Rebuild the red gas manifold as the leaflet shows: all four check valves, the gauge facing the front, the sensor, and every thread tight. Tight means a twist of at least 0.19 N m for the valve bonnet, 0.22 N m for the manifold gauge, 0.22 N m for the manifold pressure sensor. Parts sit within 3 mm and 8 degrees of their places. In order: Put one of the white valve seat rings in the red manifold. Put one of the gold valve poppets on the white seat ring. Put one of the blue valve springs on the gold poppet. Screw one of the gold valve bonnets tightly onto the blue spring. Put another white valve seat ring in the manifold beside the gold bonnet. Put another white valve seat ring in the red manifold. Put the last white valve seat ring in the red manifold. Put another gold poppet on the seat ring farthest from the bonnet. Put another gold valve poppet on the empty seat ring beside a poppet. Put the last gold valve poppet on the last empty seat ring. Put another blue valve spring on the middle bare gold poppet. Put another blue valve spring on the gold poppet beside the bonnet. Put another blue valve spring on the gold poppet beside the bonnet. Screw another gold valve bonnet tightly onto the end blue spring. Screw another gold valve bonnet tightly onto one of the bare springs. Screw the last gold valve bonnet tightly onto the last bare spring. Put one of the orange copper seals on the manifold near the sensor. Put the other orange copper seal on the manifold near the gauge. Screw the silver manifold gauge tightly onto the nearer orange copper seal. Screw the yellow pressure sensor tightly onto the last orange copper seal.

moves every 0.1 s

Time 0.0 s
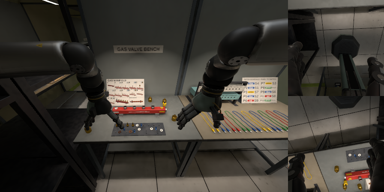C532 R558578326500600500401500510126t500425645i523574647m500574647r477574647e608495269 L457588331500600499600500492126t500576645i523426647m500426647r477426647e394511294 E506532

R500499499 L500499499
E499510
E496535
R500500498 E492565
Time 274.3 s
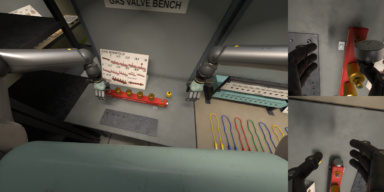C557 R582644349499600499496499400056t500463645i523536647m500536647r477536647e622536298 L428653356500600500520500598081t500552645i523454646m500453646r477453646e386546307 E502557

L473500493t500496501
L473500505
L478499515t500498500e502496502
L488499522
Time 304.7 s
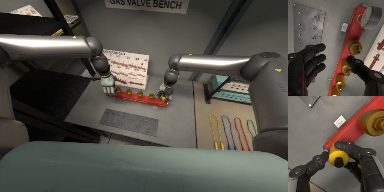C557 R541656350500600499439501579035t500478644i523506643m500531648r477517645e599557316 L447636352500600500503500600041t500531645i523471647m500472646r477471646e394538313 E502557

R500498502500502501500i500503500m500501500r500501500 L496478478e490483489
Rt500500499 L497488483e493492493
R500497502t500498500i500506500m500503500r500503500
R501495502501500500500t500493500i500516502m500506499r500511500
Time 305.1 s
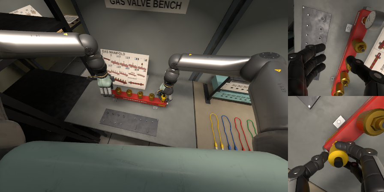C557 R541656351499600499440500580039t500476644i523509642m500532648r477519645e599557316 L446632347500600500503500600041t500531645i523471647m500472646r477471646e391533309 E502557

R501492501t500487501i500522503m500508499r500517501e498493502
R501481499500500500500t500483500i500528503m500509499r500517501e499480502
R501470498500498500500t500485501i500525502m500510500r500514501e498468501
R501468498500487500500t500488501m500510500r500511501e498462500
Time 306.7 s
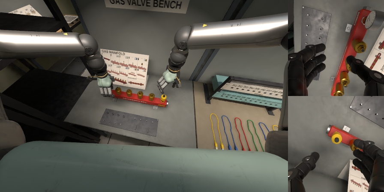C557 R541625351499600499405499469070t500456645i523543646m500543647r477543646e598526312 L446632347500600500503500600041t500531645i523471647m500472646r477471646e390533309 E502557

hold
hold
hold
hold
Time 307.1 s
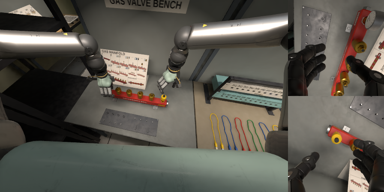C557 R541625351499600499405499469070t500456645i523543646m500543647r477543646e598526313 L446632347500600500503500600041t500531645i523471647m500472646r477471646e391533309 E502557

hold
hold
hold
hold
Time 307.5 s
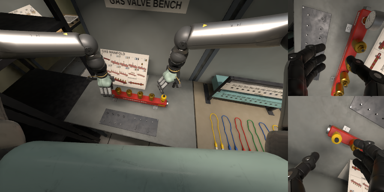C557 R541625351499600499405499469070t500456645i523543646m500543647r477543646e598526312 L446632347500600500503500600041t500531645i523471647m500472646r477471646e391533309 E502557

done
